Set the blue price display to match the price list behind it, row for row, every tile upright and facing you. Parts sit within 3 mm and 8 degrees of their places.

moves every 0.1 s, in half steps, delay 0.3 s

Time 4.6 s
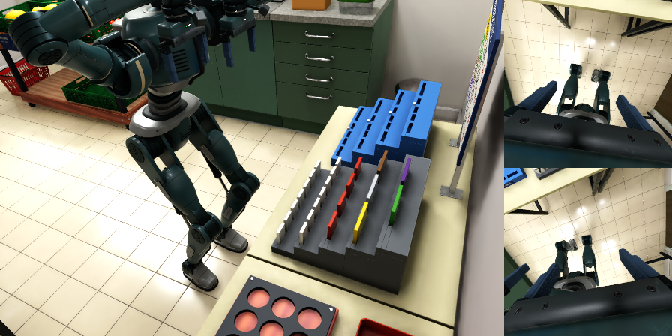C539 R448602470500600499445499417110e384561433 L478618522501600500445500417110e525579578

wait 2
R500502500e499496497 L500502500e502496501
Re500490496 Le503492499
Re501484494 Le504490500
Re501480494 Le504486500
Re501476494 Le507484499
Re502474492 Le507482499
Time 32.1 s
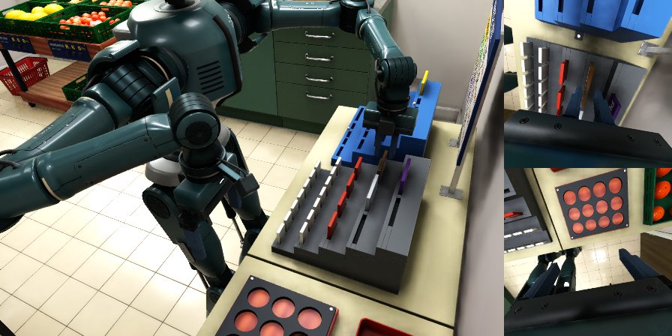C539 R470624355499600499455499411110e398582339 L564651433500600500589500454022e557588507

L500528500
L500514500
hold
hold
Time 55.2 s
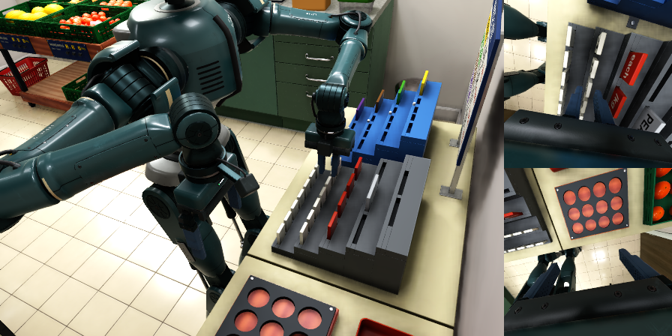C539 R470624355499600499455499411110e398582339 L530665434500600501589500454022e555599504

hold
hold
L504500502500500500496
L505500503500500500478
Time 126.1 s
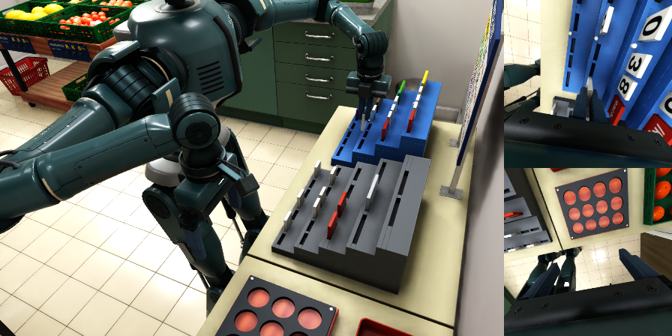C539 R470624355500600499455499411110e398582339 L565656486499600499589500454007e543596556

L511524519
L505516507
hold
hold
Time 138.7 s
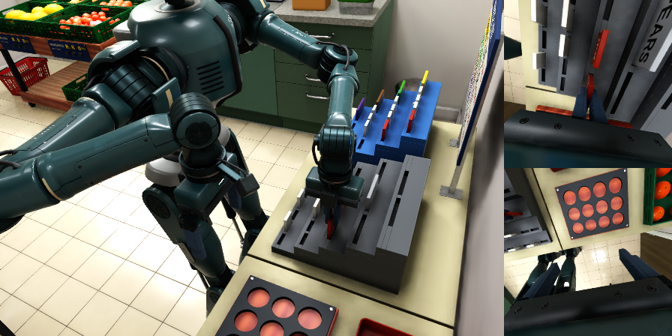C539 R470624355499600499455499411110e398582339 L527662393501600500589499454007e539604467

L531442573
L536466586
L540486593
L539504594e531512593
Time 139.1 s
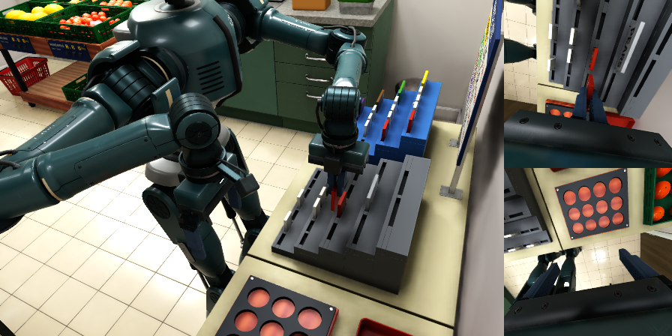C539 R470624355500600499455499411110e398582339 L530644400501600500589499455007e545596473

L539514594e523518595
L541522593
L540526591
L538530592
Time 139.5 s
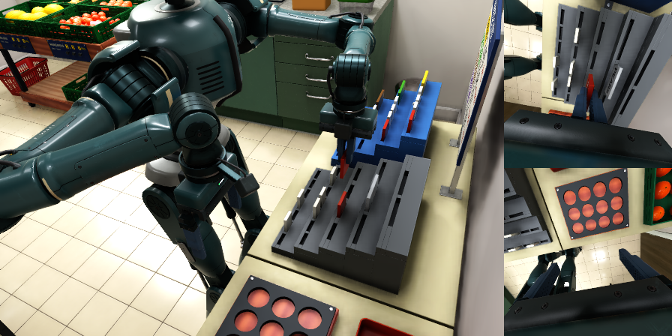C539 R470624355500600499455499411110e398582339 L538640420501600499589499455007e554595492

L538530592
L538532592
L539530590
L539530588
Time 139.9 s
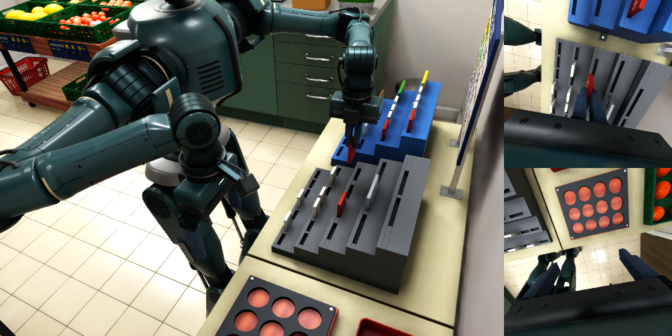C539 R470624355500600499455499411110e398582339 L546645440500600500589500455007e556598514

L537530589
L534530581
L528532565
L520532545
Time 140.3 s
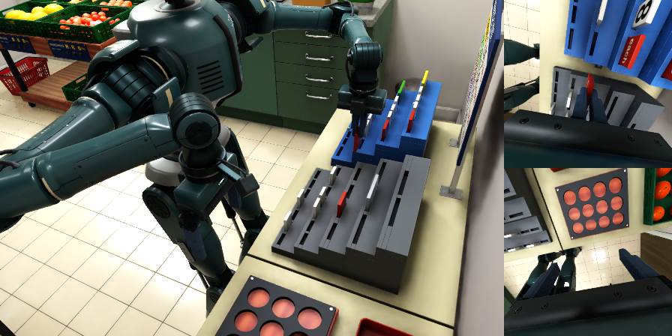C539 R470624355500600499455499411110e398582339 L555652460500600500589500454007e552600535

L512530526
L505522512
hold
hold
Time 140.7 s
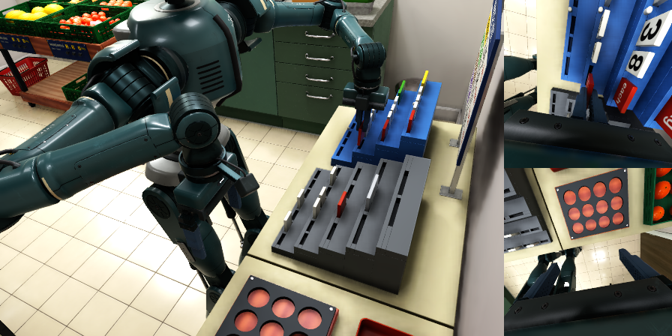C539 R470624355500600499455499411110e398582339 L561659475500600500589500455007e547600548

hold
L500506500
L500516500
L500524500
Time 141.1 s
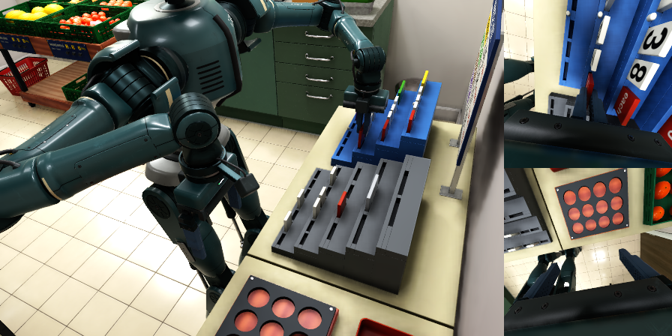C539 R470624355499600499455499411110e398582339 L561662476500600500589500455007e546600549

L500526500
L500518500
L500506500
hold
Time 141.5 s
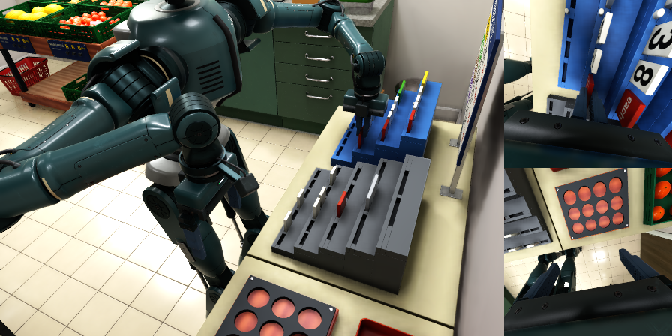C539 R470624355499600499455499411110e398582339 L561666476500600500589500455007e546601549

hold
L500500500500500500515
hold
hold
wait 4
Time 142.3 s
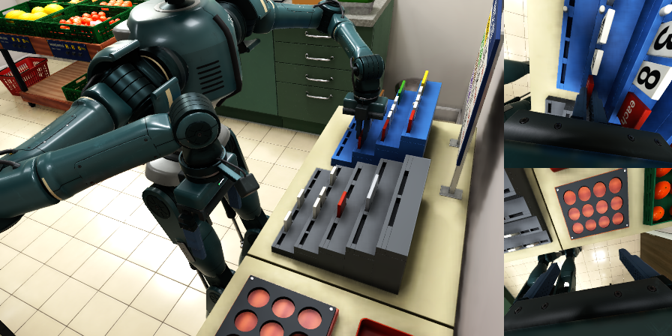C539 R470624355499600499455499411110e398582339 L561667476500600500589500454007e546602549

hold
L500490500
L500474500
L494458490
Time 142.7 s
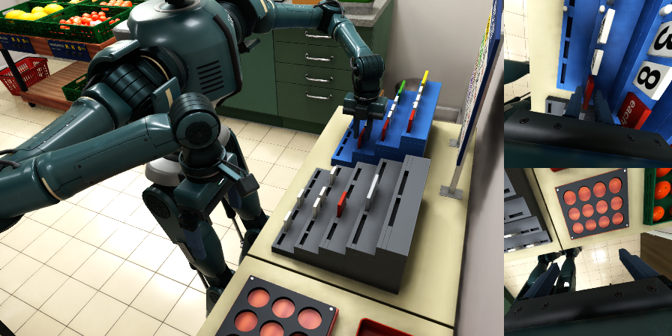C539 R470624355499600499455499411110e398582339 L561667476500600500589500454022e546602549

L482448473
L465454449
L451472427
L442490414e529512418
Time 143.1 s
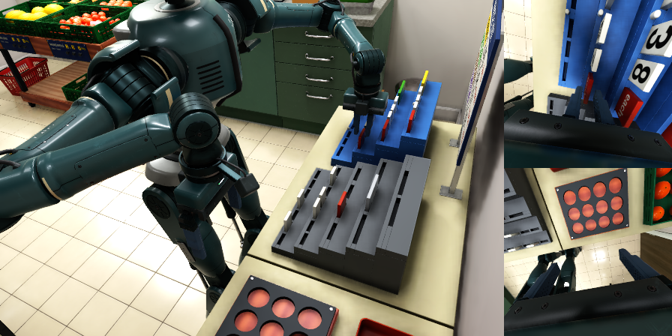C539 R470624355499600499455499411110e398582339 L561662476500600500589500455022e546601549

L439500410e526512410
L438504412
L439504415
L439506410
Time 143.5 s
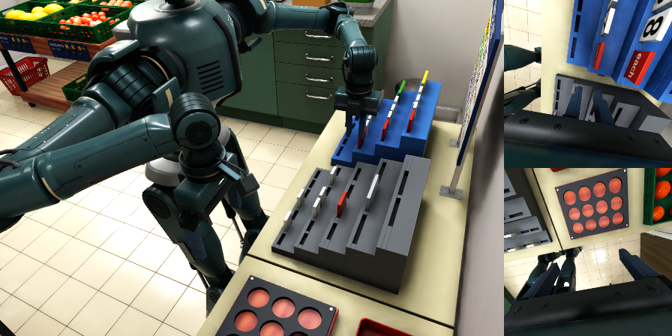C539 R470624355499600499455499411110e398582339 L551655461500600500589500455022e552602536

L440510413
L441520416
L446536423
L461552443
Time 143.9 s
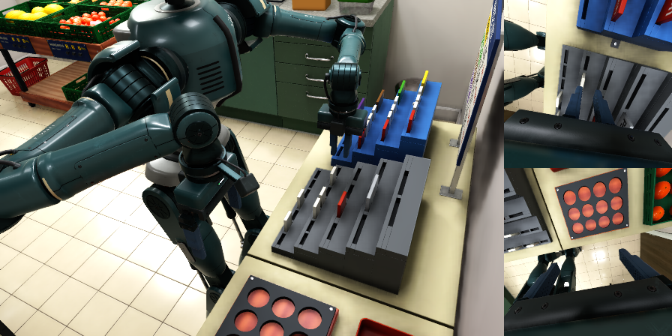C539 R470624355499600499455499411110e398582339 L538656442501600500589500455022e555605514

L477562469
L491558487
L497548496
L500530500
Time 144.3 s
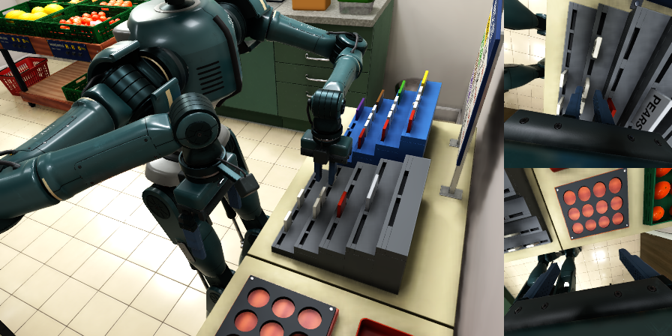C539 R470624355499600499455499411110e398582339 L527664425501600501589500454022e551610496

hold
hold
hold
hold
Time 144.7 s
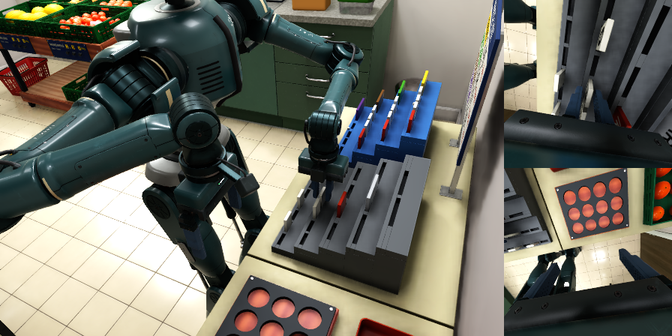C539 R470624355499600499455499411110e398582339 L526674424501600500589500455022e549615494

L502500501500500500478
hold
L500500500
hold
L500496500
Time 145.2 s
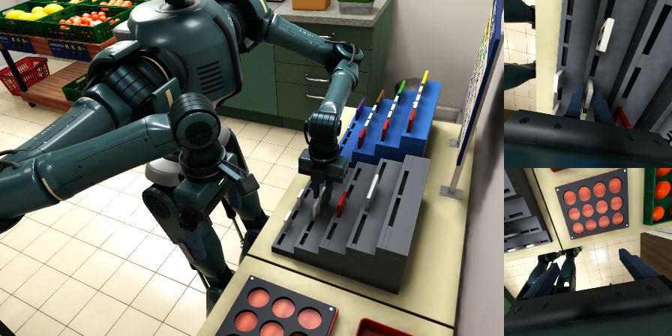C539 R470624355499600499455499411110e398582339 L526674424501600500589500454015e549615494

L500482500
L502464501
L505442509
L508426520
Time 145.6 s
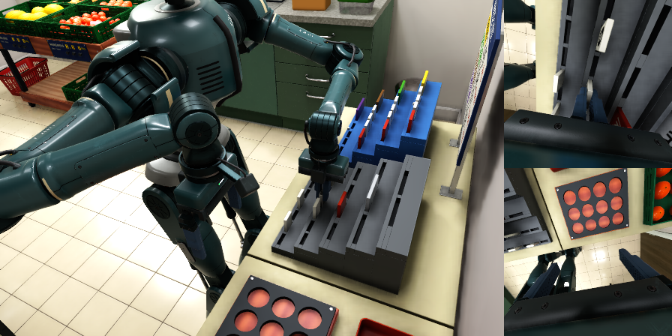C539 R470624355499600499455499411110e398582339 L526674424501600500589500454007e549615494

L520426545
L529440572
L537464589
L540484595
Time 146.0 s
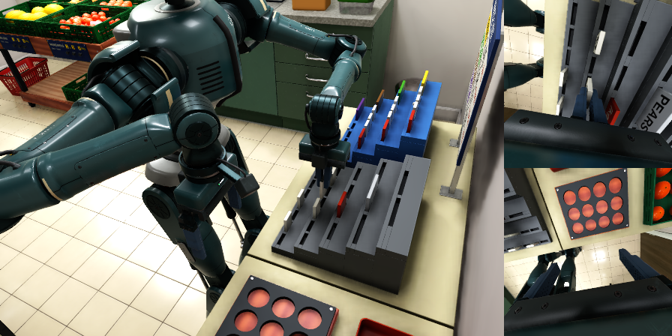C539 R470624355499600499455499411110e398582339 L527662426501600500589499454007e551610496

L541502598
L541510598
L541514598
L541516598500500500500
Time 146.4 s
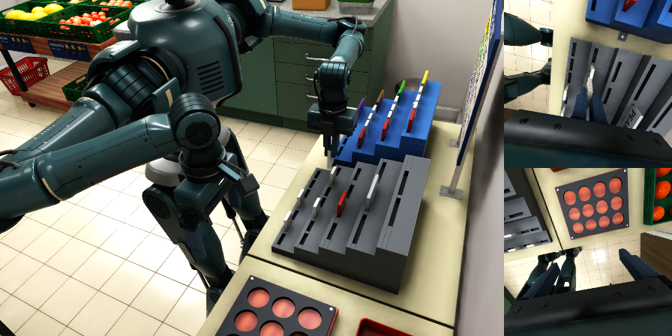C539 R470624355499600499455499411110e398582339 L534653444501600500589499455007e555604516

L543516599
L542516596
L542516596
L541516598
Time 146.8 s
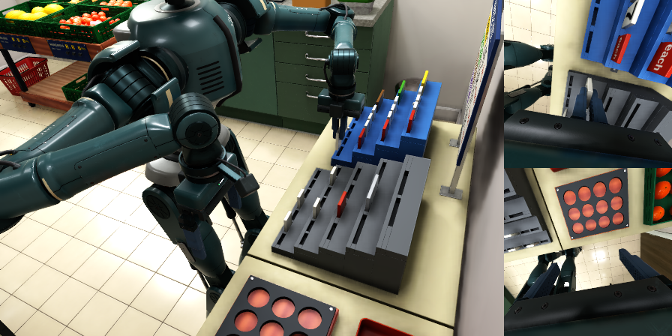C539 R470624355500600499455499411110e398582339 L543656466500600500589500454007e550602540

L542516601
L541516598
L540520595
L540524591
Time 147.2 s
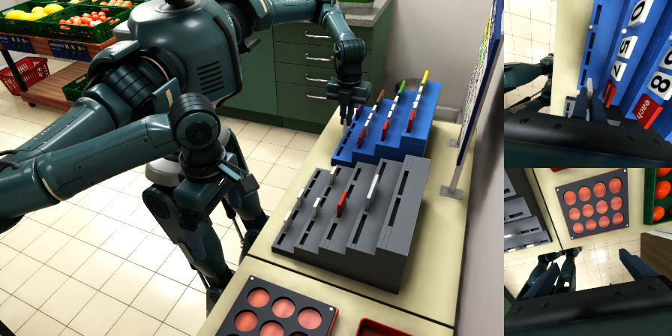C539 R470624355500600499455499411110e398582339 L552660487500600500589500454007e539597561

L532532576
L524538556
L514538531
L505532513
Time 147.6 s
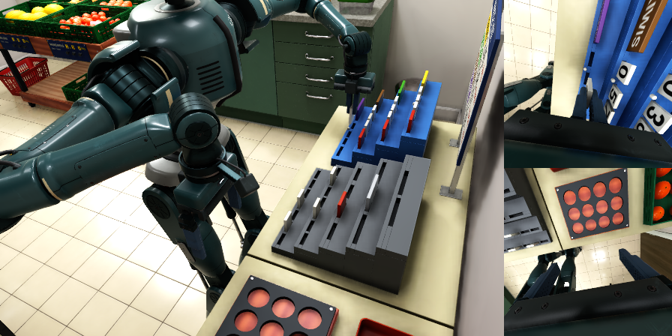C539 R470624355500600499455499411110e398582339 L561664508500600500589500454007e528591573

L501520503
hold
L500500500
hold
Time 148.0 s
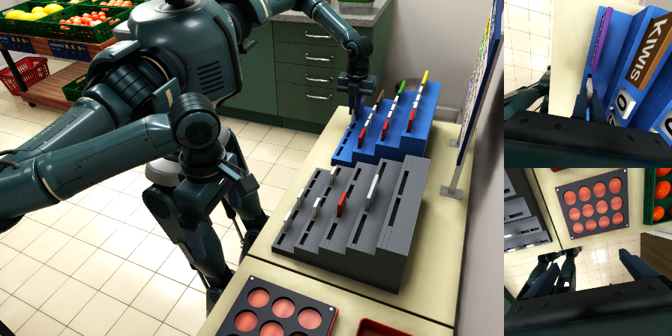C539 R470624355499600499455499411110e398582339 L564672516500600500589500454007e525591575

L500500500
L502510501
L502522501
L500528500498500499500
L500528500
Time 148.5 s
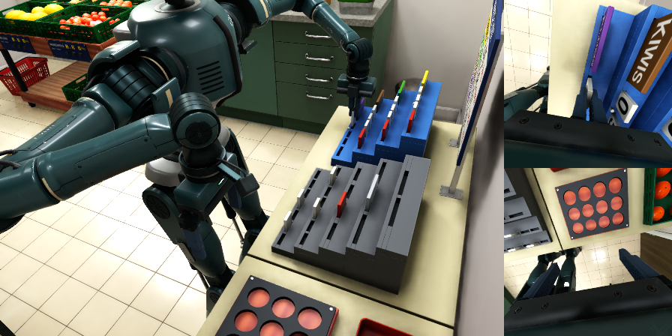C539 R470624355499600499455499411110e398582339 L564673517500600500589500455007e526591575

L500518500
hold
L500500500
hold
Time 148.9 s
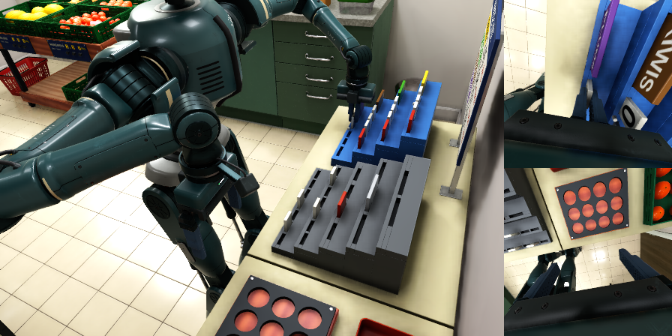C539 R470624355499600499455499411110e398582339 L564679517500600499589499455007e526593574

L500500500500500500515
hold
hold
hold
L500496500
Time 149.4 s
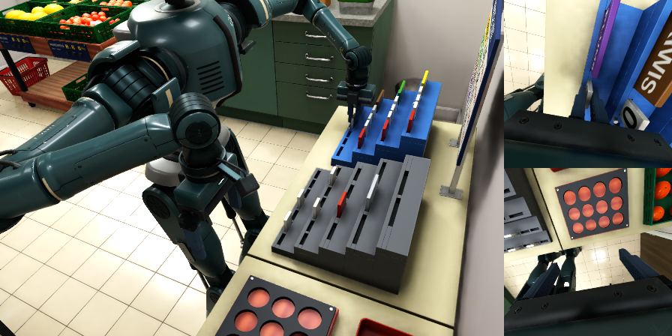C539 R470624355499600499455499411110e398582339 L564679517500600499589499455015e527593574

L500482500
L499464497
L492444485
L480434468
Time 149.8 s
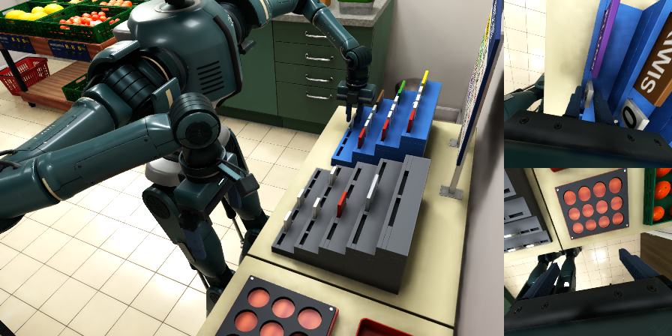C539 R470624355499600499455499411110e398582339 L564678517500600499589499455022e526593574

L466444441
L453462419e535512470
L444480409e547518458
L445492407
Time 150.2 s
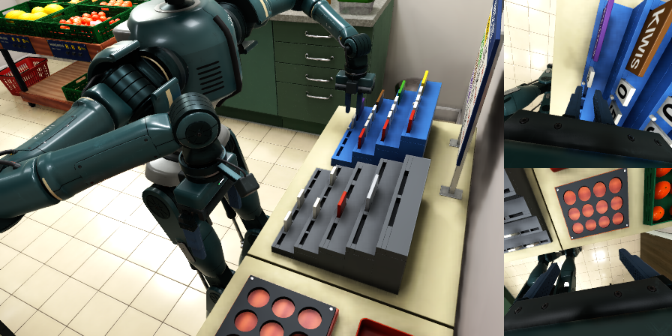C539 R470624355499600499455499411110e398582339 L561666512501600499589499455022e525591575

L443496403
L443498406
L443498408
L443498406501500503500
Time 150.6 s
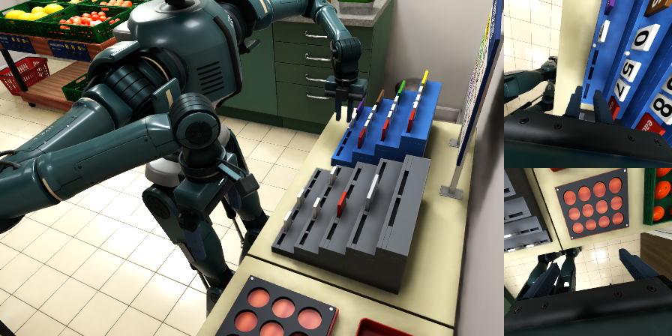C539 R470624355499600499455499411110e398582339 L550662491501600499589499454022e535595566

L443498406
L444498404500500500500
L444498404
L442498405
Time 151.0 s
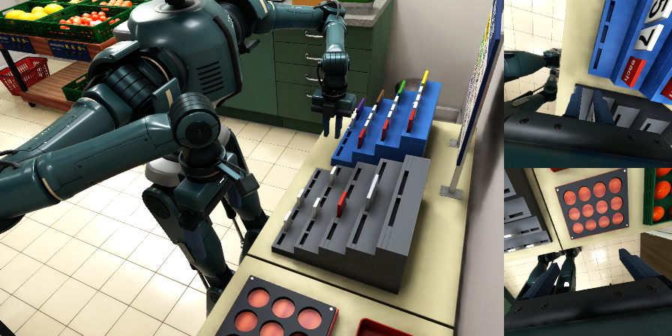C539 R470624355499600499455499411110e398582339 L538662471500600500589500454022e546603548

L442498405
L443496406
L445496407
L443500406
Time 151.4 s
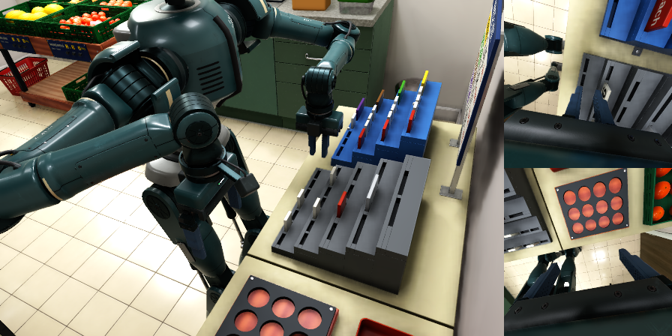C539 R470624355499600499455499411110e398582339 L525661450501600500589500454022e552610523

L443506406
L444516409
L449536417500502500500
L458554431
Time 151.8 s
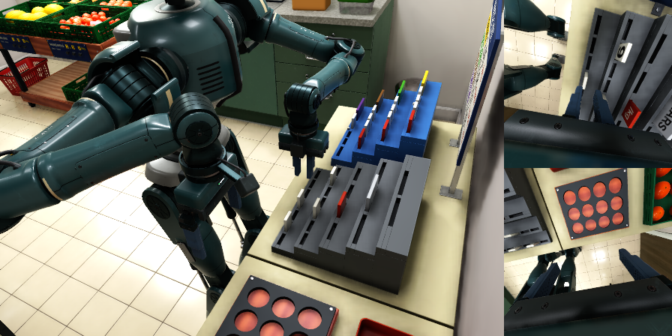C539 R470624355499600499455499411110e398582339 L513661429501600500589499455022e550614497

L474566456
L488570479
L496558494
L500542500
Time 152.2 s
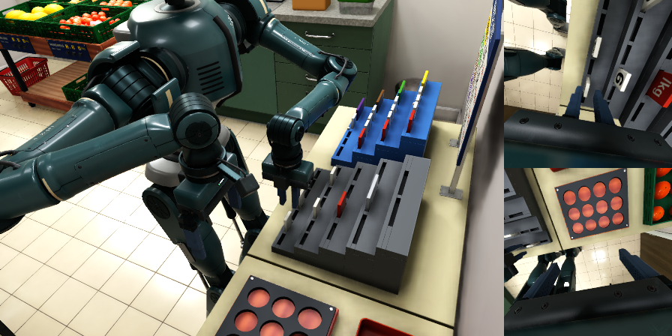C539 R470624355499600499455499411110e398582339 L503670412501600501589500454022e541617478

L502522501
hold
hold
hold
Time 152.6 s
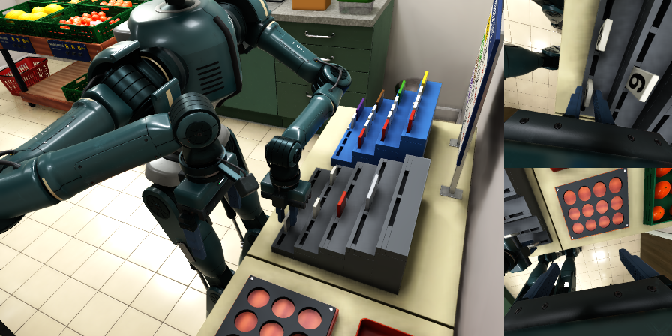C539 R470624355499600499455499411110e398582339 L503681411501600501589500454022e537622476

hold
hold
L500500500500500500478
hold
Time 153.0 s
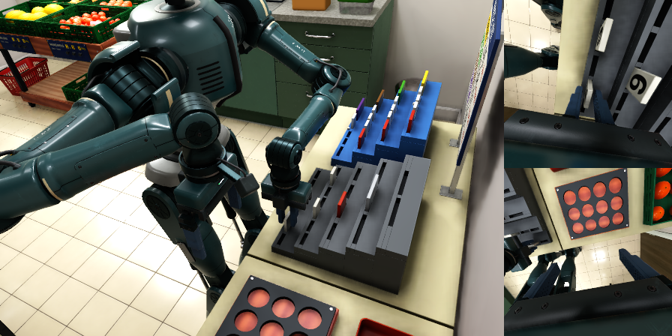C539 R470624355499600499455499411110e398582339 L503681411501600500589499454022e537622476

hold
hold
hold
L500490500
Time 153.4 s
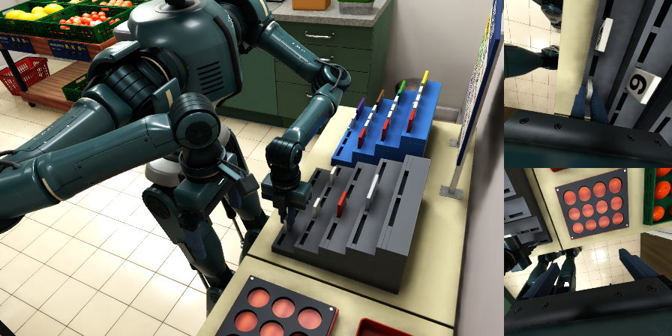C539 R470624355499600499455499411110e398582339 L503681411501600500589499454008e537622476

L500472500
L503448504
L506428510
L516420526
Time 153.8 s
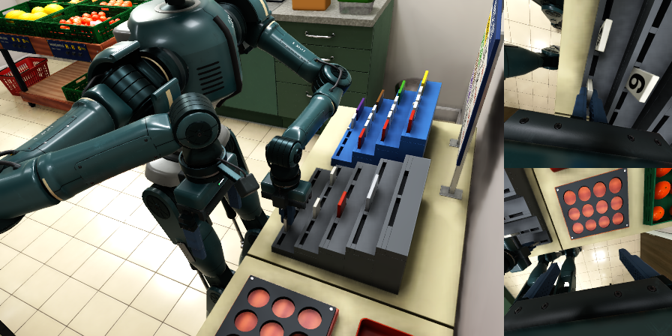C539 R470624355499600499455499411110e398582339 L503680411501600500589499454007e537622476

L528420547
L539436566
L548456579502498501500
L555474589
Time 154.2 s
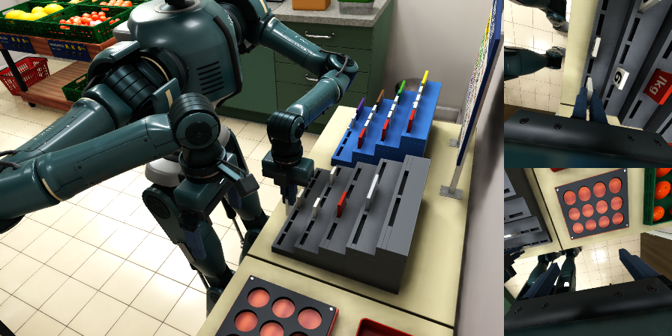C539 R470624355500600499455499411110e398582339 L505664415501600500589499454007e542616478

L554492591
L556502591
L556508591
L557510592
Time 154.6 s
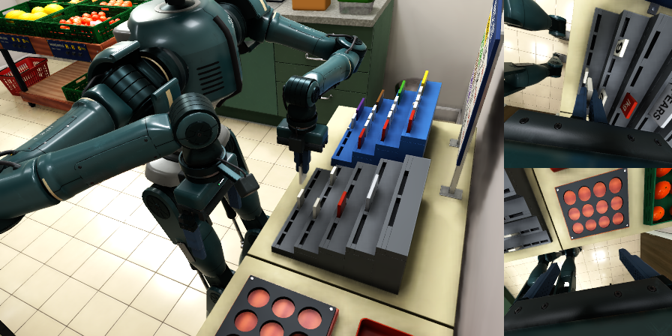C539 R470624355500600499455499411110e398582339 L516655433501600500589499455007e551611494

L557512594500500500500
L556514591
L556514591
L554512591
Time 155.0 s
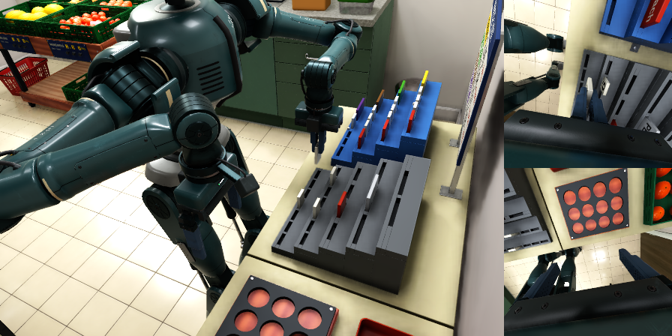C539 R470624355500600499455499411110e398582339 L528657453500600500589500454007e553608519

L557512592
L556512590
L556512591
L556514591501498498500
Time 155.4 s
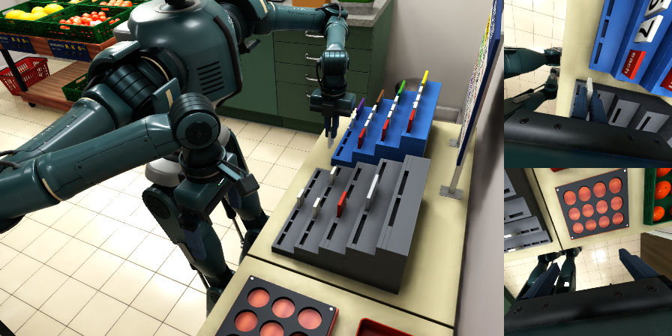C539 R470624355500600499455499411110e398582339 L539660473500600500589500454007e548604545

L554518586
L547526576
L536534562
L523538540
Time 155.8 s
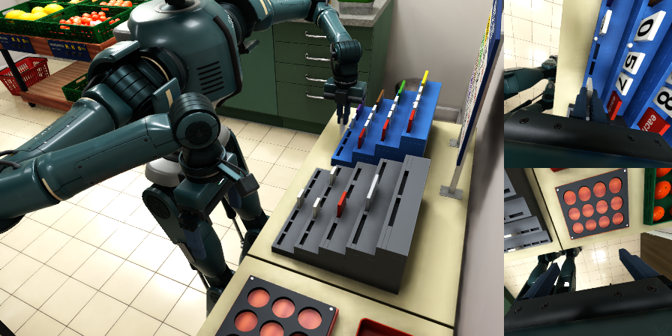C539 R470624355500600499455499411110e398582339 L551663493500600500589500455007e537597564

L511536519
L504524506
L502510501
hold
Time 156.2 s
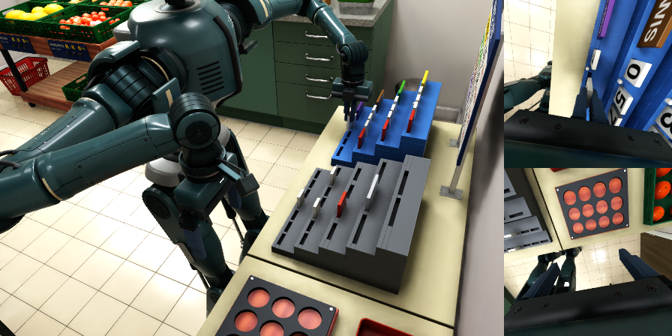C539 R470624355499600499455499411110e398582339 L558670505500600500589500455007e530594571

hold
L498502499
L498512499
L498524499
L500530500
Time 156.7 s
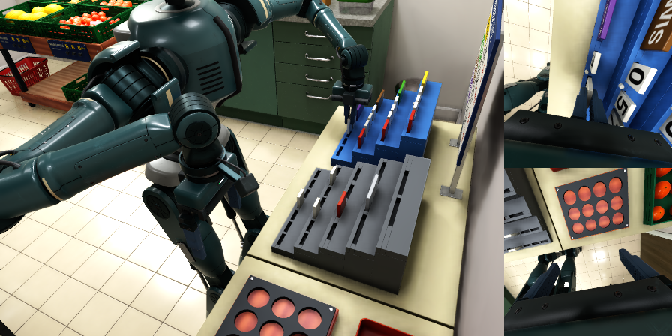C539 R470624355499600499455499411110e398582339 L559672505500600500589500455007e530595571

L500530500
L500518500
L500506500
hold
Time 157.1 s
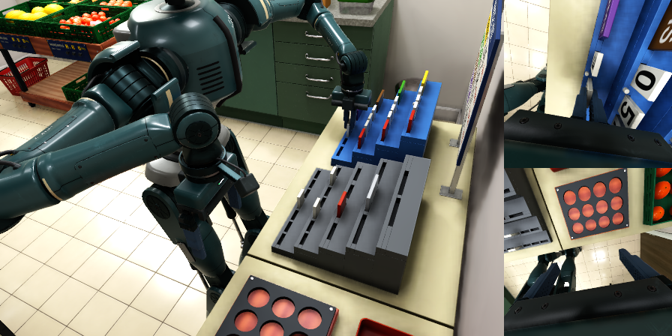C539 R470624355499600499455499411110e398582339 L558677505500600500589500455007e531597570

hold
L500500500500500500515
hold
hold
hold
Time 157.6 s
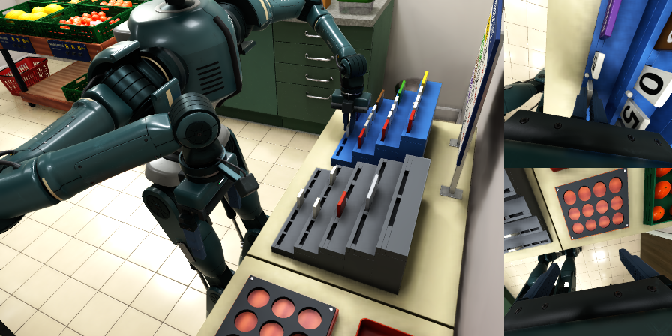C539 R470624355499600499455499411110e398582339 L558679505500600500589500455007e531597569

L500490500
L500476500
L498458495
L494440484
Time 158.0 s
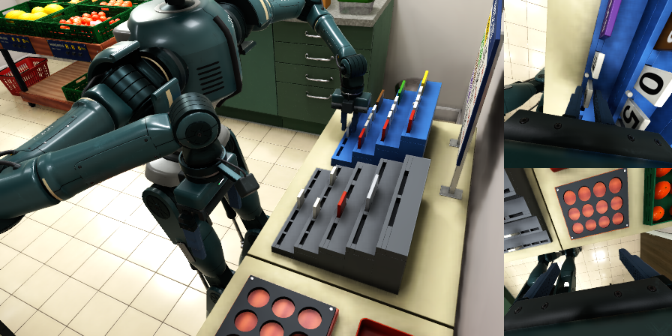C539 R470624355499600499455499411110e398582339 L558679505500600500589500455022e531597569

L488438465
L477446438e532498471
L470462419e546510451
L468476411
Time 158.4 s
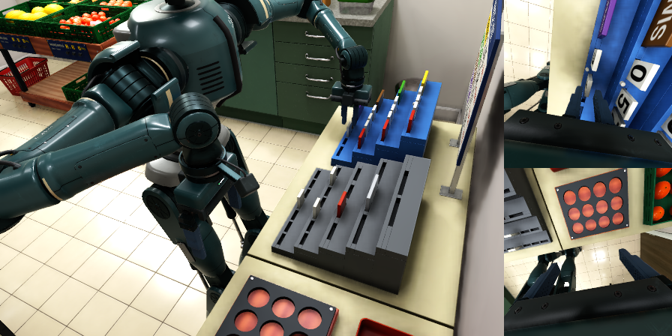C539 R470624355499600499455499411110e398582339 L558670504501600500589500455022e531595570

L465486407
L463488406500502500500
L464490405
L465492407
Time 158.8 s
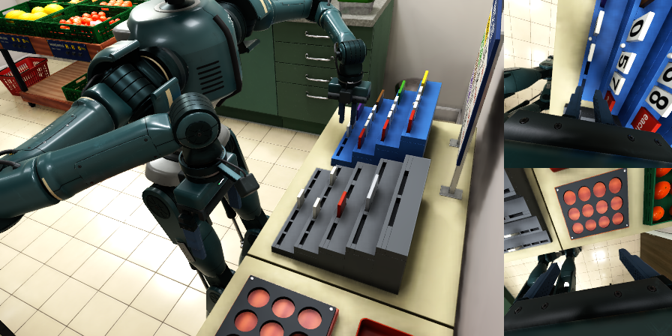C539 R470624355499600499455499411110e398582339 L552661487501600500589500455022e539598560

L464494405
L465498407499500502500
L466512410
L470530421
